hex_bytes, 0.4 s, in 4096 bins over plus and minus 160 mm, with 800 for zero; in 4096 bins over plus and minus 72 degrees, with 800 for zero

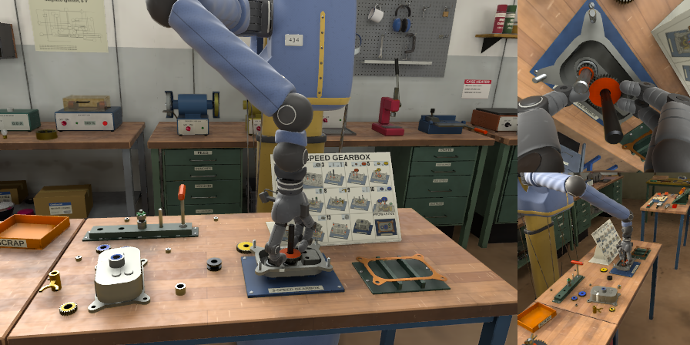R 90 493 864, 5 100 6, 62 -8 78, 45, tips 0 -34 160, 15 34 161, -15 33 161. Base. Camera 552, 1 31 95, 100 -2 0

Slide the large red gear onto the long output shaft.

8027FE84B809803801CD3800800800800800800800800800800800800
